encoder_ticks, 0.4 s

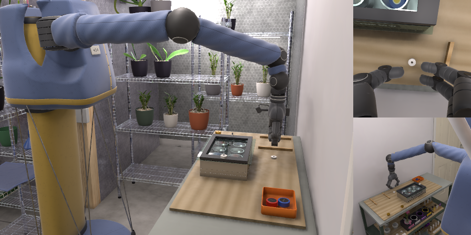R joints 94 14 -116 58 -71 17 49, 978 -125 82, -1 0 -100, 6 100 0, 32, tips 0 -28 159, 15 27 160, -15 27 160. Torso joints 756. Base. Camera 871 -1509 551, -21 94 -26, 98 22 -1
3121,2208,727,2709,1240,2238,2605,32,0,-28,159,15,27,160,-15,27,160,756,0,0,2048

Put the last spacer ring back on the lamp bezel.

3106,2209,727,2708,1256,2221,2607,32,0,-28,159,15,27,160,-15,27,160,756,0,0,2048
